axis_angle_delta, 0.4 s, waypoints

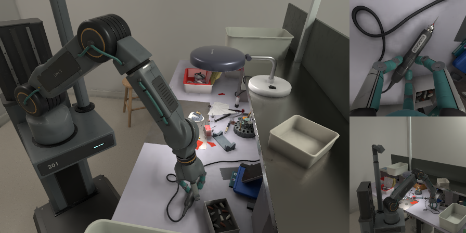R 550 292 24, 10 16 -98, 84 51 17, 32, tips 0 -21 150, 20 15 149, -21 15 149. Camera 903 -74 664, -65 52 -56, 62 78 0

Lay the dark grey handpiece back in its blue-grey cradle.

position: 0.4 0.3 2.0; rotation: 0.28 0.47 -0.84 1.9; gripper: 1.7; thumb: 0.0 2.5 -1.2; index: -0.5 -1.3 -0.4; middle: 0.5 -1.4 -0.4
